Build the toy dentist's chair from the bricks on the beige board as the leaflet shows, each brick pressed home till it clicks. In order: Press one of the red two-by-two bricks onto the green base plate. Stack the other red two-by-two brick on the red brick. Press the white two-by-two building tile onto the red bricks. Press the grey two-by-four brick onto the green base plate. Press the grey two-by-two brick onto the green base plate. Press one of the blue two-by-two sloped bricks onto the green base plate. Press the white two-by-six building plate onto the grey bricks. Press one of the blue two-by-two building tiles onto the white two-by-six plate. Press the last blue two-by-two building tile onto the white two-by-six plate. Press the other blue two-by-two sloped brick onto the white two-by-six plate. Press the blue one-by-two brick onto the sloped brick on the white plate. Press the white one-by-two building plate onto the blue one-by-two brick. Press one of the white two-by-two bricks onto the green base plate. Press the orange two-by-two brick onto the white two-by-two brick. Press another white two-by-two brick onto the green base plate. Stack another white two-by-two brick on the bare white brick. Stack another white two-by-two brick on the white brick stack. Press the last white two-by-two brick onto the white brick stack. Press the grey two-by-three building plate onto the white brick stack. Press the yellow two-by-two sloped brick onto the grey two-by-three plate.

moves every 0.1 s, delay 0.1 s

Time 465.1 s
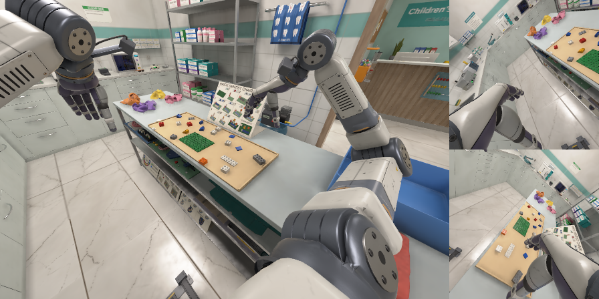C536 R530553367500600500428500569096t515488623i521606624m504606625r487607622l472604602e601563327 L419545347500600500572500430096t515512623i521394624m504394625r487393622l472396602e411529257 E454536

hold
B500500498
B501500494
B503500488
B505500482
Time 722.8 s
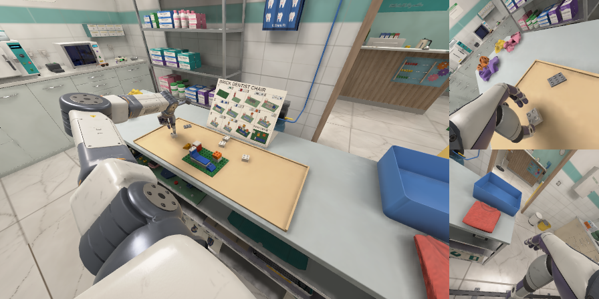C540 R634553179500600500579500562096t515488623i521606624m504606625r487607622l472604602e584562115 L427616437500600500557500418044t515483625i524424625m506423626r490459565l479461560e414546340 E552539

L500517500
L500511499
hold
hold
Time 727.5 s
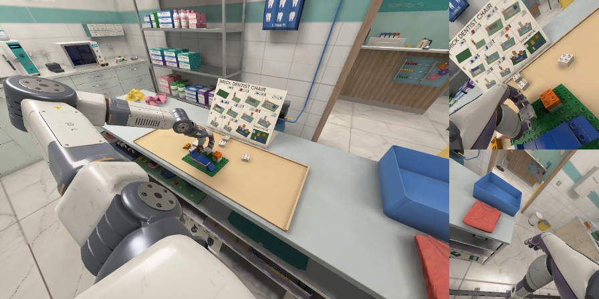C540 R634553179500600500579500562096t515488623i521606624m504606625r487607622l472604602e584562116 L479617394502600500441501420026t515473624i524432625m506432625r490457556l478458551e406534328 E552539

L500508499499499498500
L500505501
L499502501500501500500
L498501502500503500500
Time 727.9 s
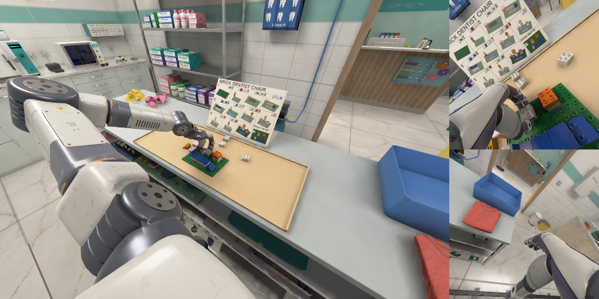C540 R634553179500600500579500562096t515488623i521606624m504606625r487607622l472604602e584562116 L479619394504600499441502419026t515473624i524432625m505433625r490457556l478458551e406534328 E552539

L498501500500500500500t503469488i498517495
L498501499500497500500
L499501499501499500500
L500500499500502500500
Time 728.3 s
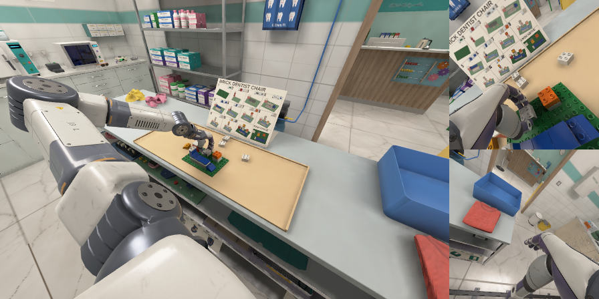C540 R634553179500600500579500562096t515488623i521606624m504606625r487607622l472604602e584562115 L479619394504600500441502419026t514473624i524432625m506433625r490457556l478458551e406534328 E552539

hold
L501501500500500500500
L501501500500499500500
L500502500
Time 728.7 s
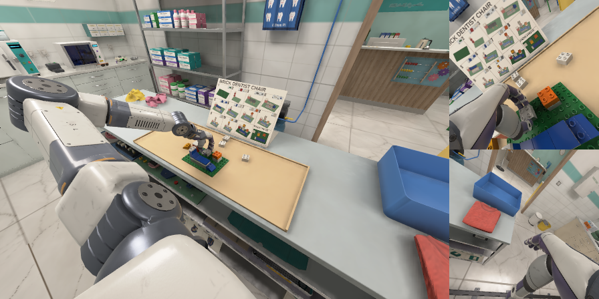C540 R634553179500600500579500562096t515488623i521606624m504606625r487607622l472604602e584562116 L479619394504600500440502420026t514473624i524433625m505433625r490457556l478458551e406534328 E552539

L499508500
L499513500
L499513499
hold
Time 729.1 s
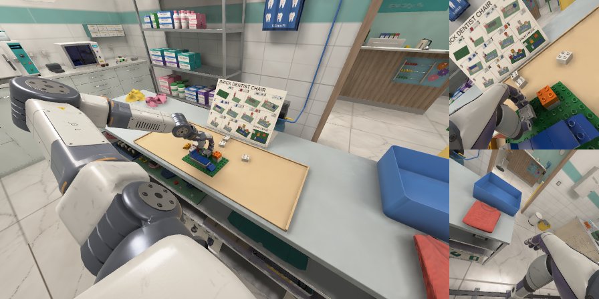C539 R634553180500600500579500562096t515488623i521606624m504606625r487607622l472604602e584562116 L479620395505600500441503420025t514473624i524433625m505433625r490457556l478458551e406534329 E552539

hold
L499506500t502475492i498513496m500512496
L499503500t501491498i499504499m500504499
L499501500t500501500i500499500m500499500
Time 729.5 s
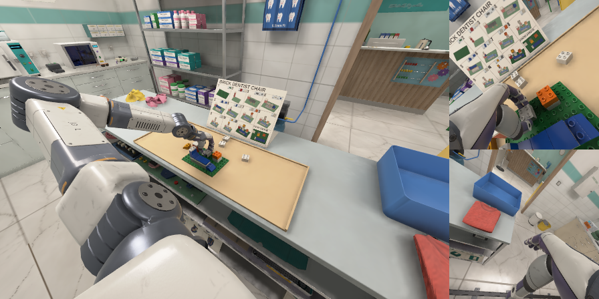C540 R634553180500600500579500562096t515488623i521606624m504606625r487607622l472604602e584562116 L479620394505600500441503420026t514473624i523432625m506432625r490457556l478458551e406534329 E552539

Lt500503500i500497500m500497500
L499501500t500505500i500495500m500496500
L499499500t500509500i500492500m500492500r500502503l501502504
L500494500t501506500i501495500m500494500r500502506l500501503
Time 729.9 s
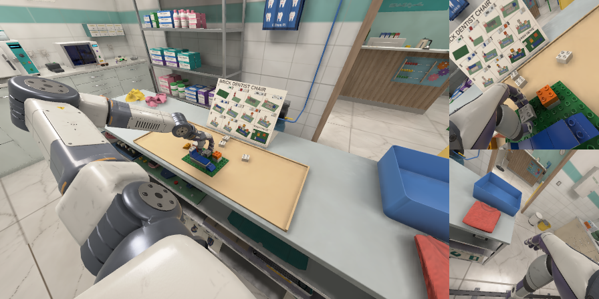C540 R634552179500600500579500562096t515488623i521606624m504606625r487607622l472604602e584562115 L478620394504600499440502420041t514481624i523425625m506425626r490458558l478459553e406534328 E552539

L501488500t501503500i501499500m500498500r500500505l501502506
L506478499500496501500i500501500r500500502l500501503
L514470498500493501500i499500500m501500500r500500502l500500503
L528470496500491501500i500499500r500500502l500500502
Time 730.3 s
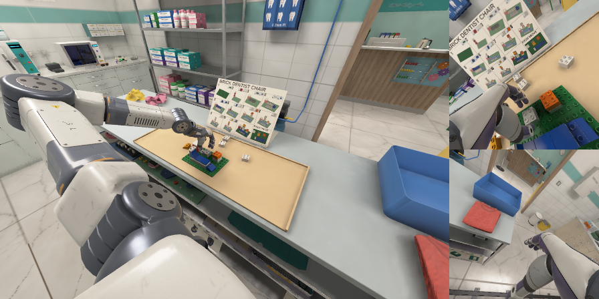C540 R634552179500600500579500562096t515488623i521606624m504606625r487607622l472604602e584562116 L481612394503600499444501417043t515482624i523425625m506424625r490459562l478460557e405532327 E552539

L540475494500491501500r500500502
L548484493500491501500r500500502
L550490493500491502500l501500501
L551497492500491502500
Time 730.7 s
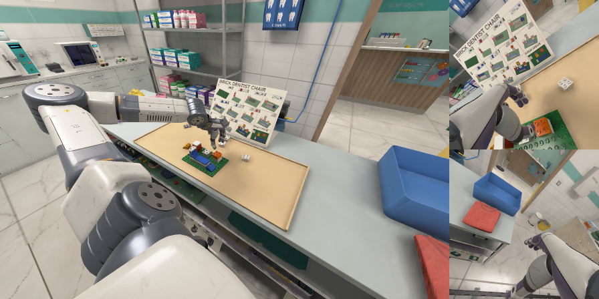C540 R634553180500600500579500562096t515488623i521606624m504606625r487607622l472604602e584562116 L498605391502600500455501411044t515482624i524424625m507424626r490459564l478460558e411541336 E552539

L552500492500491501500r500501501l501500501
L552504492500491501500
L550507492500491501500r500501501e549552530
L541510493500494501500e544540521
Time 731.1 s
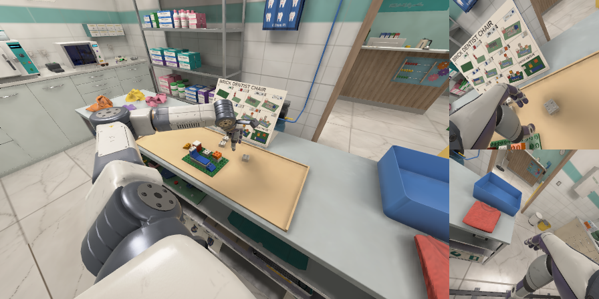C540 R634552179500600500579500562096t515488623i521606624m504606625r487607622l472604602e584562115 L518606388501600499467500406044t515482624i524424625m507424626r490460566l479461559e427563349 E552539

L530509495
L515507497
hold
hold
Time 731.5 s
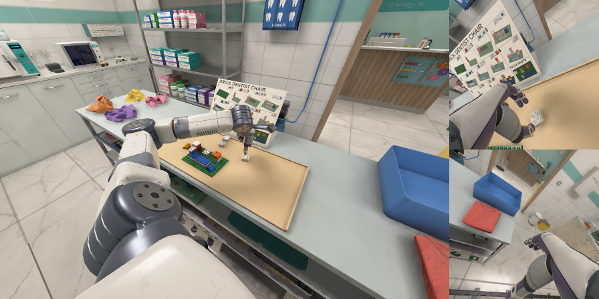C540 R634553179500600500579500562096t515488623i521606624m504606625r487607622l472604602e584562115 L526609386500600500469500405044t515482624i524424625m507424626r490460566l479461559e435570353 E552539

hold
hold
hold
L499514501
L499527501
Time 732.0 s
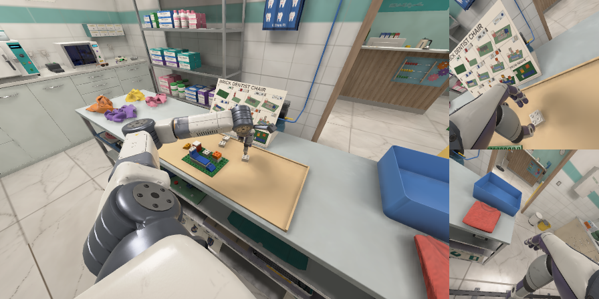C540 R634553179500600500579500562096t515488623i521606624m504606625r487607622l472604602e584562116 L526610387500600500469500405044t515482624i524424625m507424626r490460566l479461559e435570353 E552539

L499532501
L500524500500501500500
L500517500
L500511500
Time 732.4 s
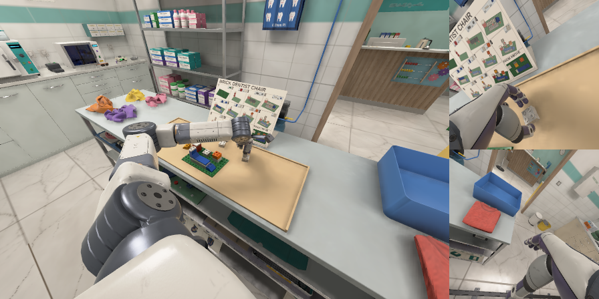C540 R634553179500600500579500562096t515488623i521606624m504606625r487607622l472604602e584562115 L526620387500600499468500405044t515482624i524424625m507424626r490460566l479461559e435572352 E552539

hold
hold
L500500500
Lt500489500i500512500m500512500
hold
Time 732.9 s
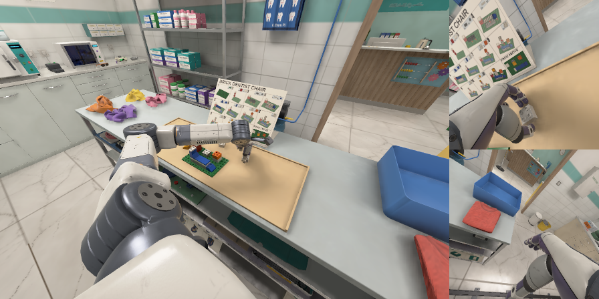C540 R634553179500600500579500562096t515488623i521606624m504606625r487607622l472604602e584562115 L526622387500600500468500405038t515480624i524426626m507426626r490460566l479461559e435572352 E552539

Lt500489500i500512500m500511500
Lt500500499i499501499m500501499
Lt501486496i498507497m499507496r500500499l500500499
Lt503472490i498513495m499513494r500500497l500500497
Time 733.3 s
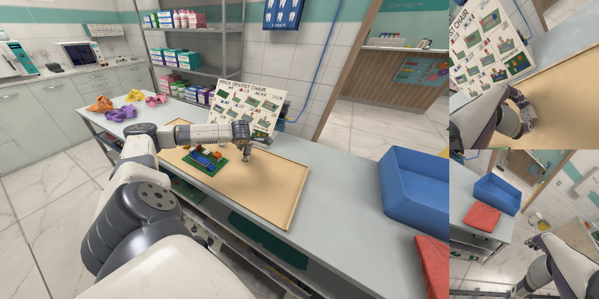C540 R634553179500600500579500562096t515488623i521606624m504606625r487607622l472604602e584562115 L526622387500600500468500405028t515476624i523433625m507433625r490460566l479461559e435572352 E552539

Lt504463485i498518494m499517492
Lm499517493r500500497l501500497
L500497500i498519494r500500497
L500491500m499518493l501499498
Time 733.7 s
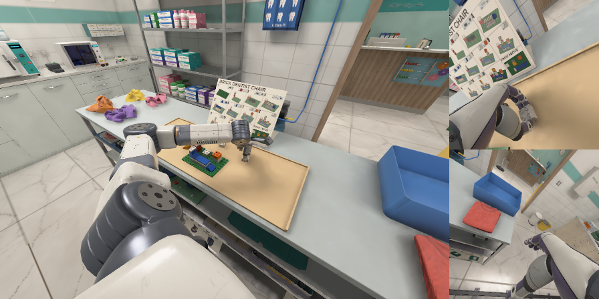C540 R634553179500600500579500562096t515488623i521606624m504606625r487607622l472604602e584562115 L526621387500600500468500405025t515474624i524433625m506433625r490460562l479460556e435572352 E552539

L496480501i497519494r500500497l500500498
L490468502
L488468502t504466486i497518494m499517492r500499497l500500498
L493481500t504468488i498517495m499517493l500499498
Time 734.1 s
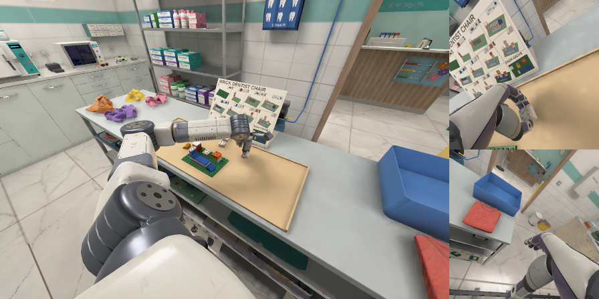C540 R634553179500600500579500562096t515488623i521606624m504606625r487607622l472604602e584562115 L523613387500600500468500405025t515474624i524433625m507433625r490460559l479460554e432568351 E552539

L498495500m499516493r500499498
Lt504469488r500499499l500499499
Lt504470489i497516495m498515494r500499499l500499499
L498499500t503471490i497515495r500499499
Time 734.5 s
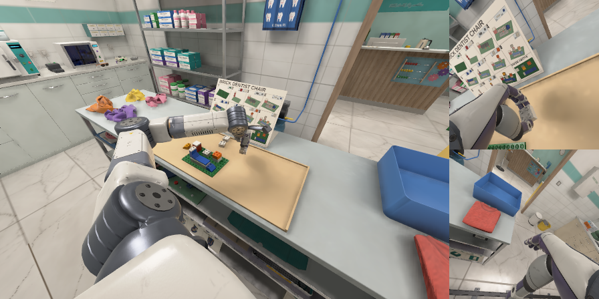C540 R634553179500600500579500562096t515488623i521606624m504606625r487607622l472604602e584562115 L522610387500600500468500405026t515474624i524434626m507433625r490459557l478459552e431567351 E552539

L488494502500504500500t503472490i498515495m499514494r500499499
L475489504500508500500r500498499
L459487507500511499500t503471490
L448488508500512499500
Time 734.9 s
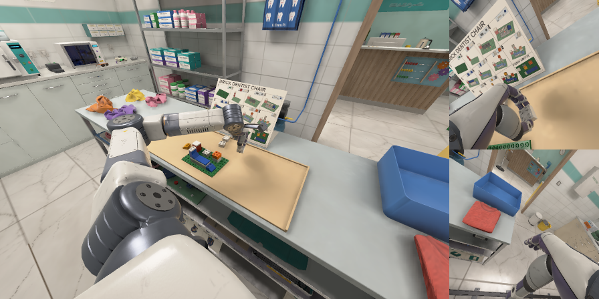C540 R634553179500600500579500562096t515488623i521606624m504606625r487607622l472604602e584562115 L514607389500600500460500408026t515474624i524434625m506434625r490457556l478458551e422558346 E552539

L442492509500512499500e456440460
L442497509500512499500
L442504510500511499500
L445510509500510499500t503470489i498515495
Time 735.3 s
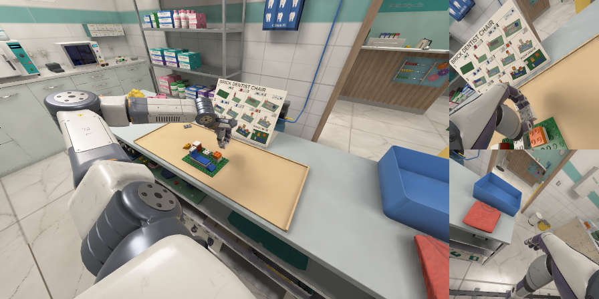C540 R634553179500600500579500562096t515488623i521606624m504606625r487607622l472604602e584562116 L494605392501600500447501415026t515474624i524434625m507434625r490457556l478458551e408536331 E552539

L458517507500507499500
L475520504
L490516502t504469489i498516495m499515494
hold
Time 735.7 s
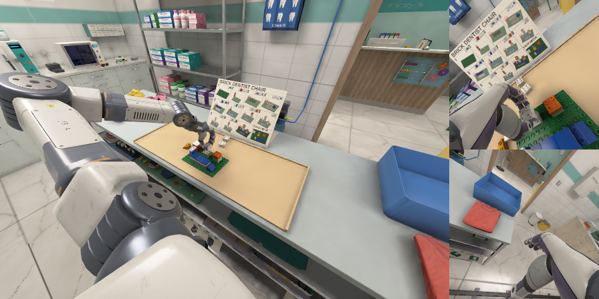C540 R634553179500600500579500562096t515488623i521606624m504606625r487607622l472604602e584562116 L479611394502600500440501420026t515474624i524434625m507434625r490457556l478458551e405532326 E552539

hold
hold
hold
hold
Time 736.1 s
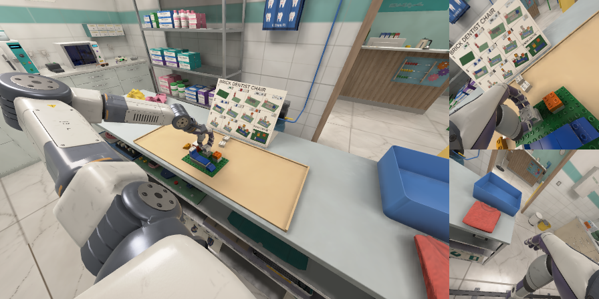C540 R634553179500600500579500562096t515488623i521606624m504606625r487607622l472604602e584562115 L479612395502600500440501420026t515474624i524434625m506434625r490457556l478458551e405532326 E552539

hold
L501501500
hold
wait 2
L501504499500499500500
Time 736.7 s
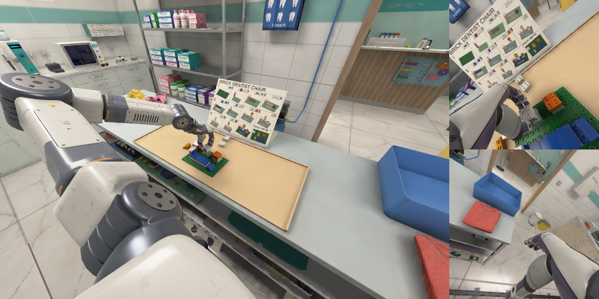C540 R634553179500600500579500562096t515488623i521606624m504606625r487607622l472604602e584562115 L479612395502600500440501420026t515474624i524434625m506434625r490457556l478458551e405532327 E552539

L502507498
L501507498500498501500
L499504499
L498502500500501500500
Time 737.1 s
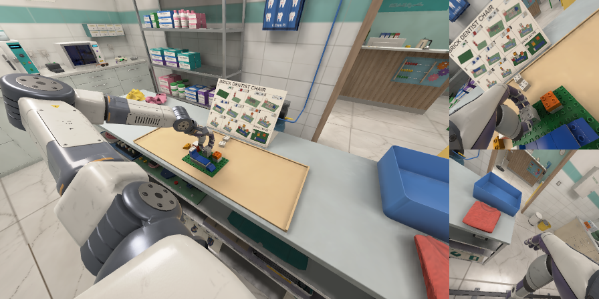C540 R634553179500600500579500562096t515488623i521606624m504606625r487607622l472604602e584562115 L479614394501600500442501419026t515474624i524434625m506434625r490457556l478458551e406532327 E552539

L498502501500503500500
L499502502500500500500
L500502503500497500500
L501501502500499500500
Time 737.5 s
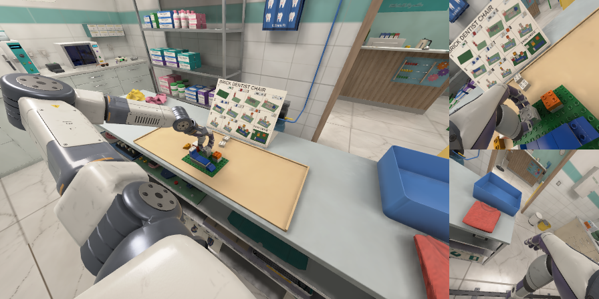C540 R634553180500600500579500562096t515488623i521606624m504606625r487607622l472604602e584562116 L479615395501600500442501419026t515475624i524434625m506434625r490457556l478458551e406532328 E552539

L502501501500502500500
L502501500
L501501499500500500500
hold
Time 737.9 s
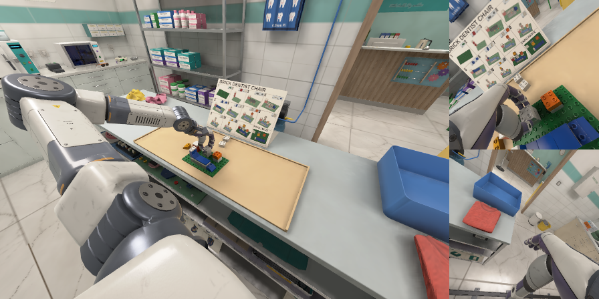C540 R634553179500600500579500562096t515488623i521606624m504606625r487607622l472604602e584562116 L479615394501600500441501419026t515474624i524434625m506434625r490457556l478458551e406532328 E552539

L500503500
L499508500
L499514499
L499514499
